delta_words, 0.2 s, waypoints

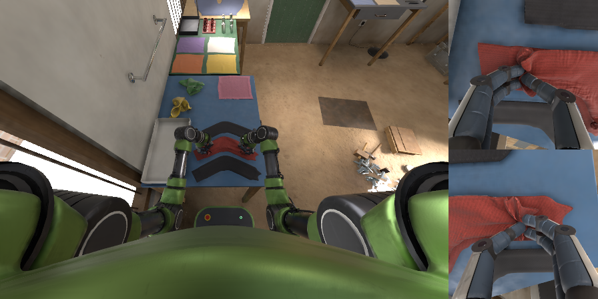R 126 789 392, 0 100 0, 92 0 -40, 0, tips 0 -5 143, 12 7 145, -12 8 145. L -111 790 397, 0 100 0, 88 0 47, 0, tips 0 6 143, 12 -7 145, -12 -8 145. Base. Head 0 63. Camera 1575, 0 89 45, 100 0 0

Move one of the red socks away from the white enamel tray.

R right 3 down 3 near 1 open 1t500497501i500502500m500501500 L left 3 down 3 near 2t500497499i500503498m500504499 B500500500 E501500
